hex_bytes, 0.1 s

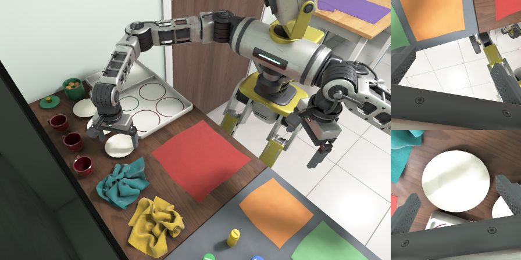R -226 708 542, 0 100 0, -98 0 22, 110. L 306 528 408, 0 100 0, -21 0 98, 110. Base. Camera 750, 4 76 65, 100 -5 0

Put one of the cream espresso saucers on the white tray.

7FF7FF809800800800000800800800800800800000800800800
